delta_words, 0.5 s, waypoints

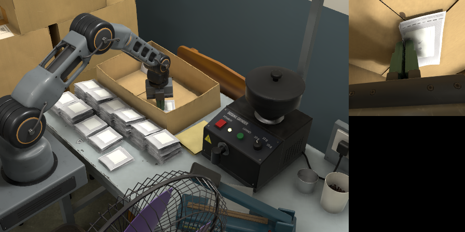R -45 1037 1319, 5 100 1, 100 -5 6, 2. Camera 1060, 0 64 77, 100 -1 0

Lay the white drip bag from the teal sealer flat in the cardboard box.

R right 0 tipaway 0 open 26
